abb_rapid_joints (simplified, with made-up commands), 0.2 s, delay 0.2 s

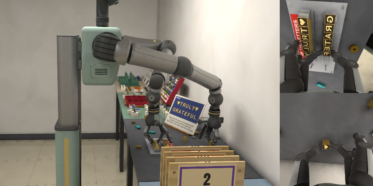R joints 78 -2 -110 40 -66 10 30, 633 -40 30, -1 5 -100, -25 97 5, 15, tips 0 -17 144, 23 78 145, 0 15 146, -23 84 143. L joints 89 -7 -124 109 -60 -15 -157, 328 -42 42, 7 0 -100, -100 1 -7, 15, tips 0 18 144, 23 -78 145, 0 -14 146, -23 -78 145. Torso joints 810. Base. Camera 52 -1687 611, 11 98 -19, 99 -11 2
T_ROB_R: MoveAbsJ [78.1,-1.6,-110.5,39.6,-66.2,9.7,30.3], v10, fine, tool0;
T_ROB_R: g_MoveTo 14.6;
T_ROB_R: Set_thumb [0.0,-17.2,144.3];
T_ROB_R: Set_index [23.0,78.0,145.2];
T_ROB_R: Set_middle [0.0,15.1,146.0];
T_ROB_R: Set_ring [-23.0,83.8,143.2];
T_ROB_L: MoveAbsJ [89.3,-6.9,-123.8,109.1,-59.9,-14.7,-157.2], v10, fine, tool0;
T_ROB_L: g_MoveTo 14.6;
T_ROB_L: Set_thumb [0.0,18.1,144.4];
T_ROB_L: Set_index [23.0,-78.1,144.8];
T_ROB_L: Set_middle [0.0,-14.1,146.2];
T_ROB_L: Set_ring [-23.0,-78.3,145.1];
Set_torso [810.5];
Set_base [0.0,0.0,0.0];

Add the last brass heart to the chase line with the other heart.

T_ROB_R: MoveAbsJ [80.1,0.2,-108.8,43.5,-68.1,8.7,31.6], v100, fine, tool0;
T_ROB_R: g_MoveTo 0.5;
T_ROB_R: Set_thumb [0.0,-7.3,140.1];
T_ROB_R: Set_index [23.0,77.9,145.3];
T_ROB_R: Set_middle [0.0,-1.8,138.8];
T_ROB_R: Set_ring [-23.0,88.6,139.5];
T_ROB_L: MoveAbsJ [89.1,-7.1,-123.7,108.7,-59.9,-14.6,-156.8], v10, fine, tool0;
T_ROB_L: g_MoveTo 1.1;
T_ROB_L: Set_thumb [0.0,17.6,143.9];
T_ROB_L: Set_index [23.0,-78.2,144.7];
T_ROB_L: Set_middle [0.0,-13.2,145.8];
T_ROB_L: Set_ring [-23.0,-78.6,144.7];
Set_base [0.1,0.0,0.0];
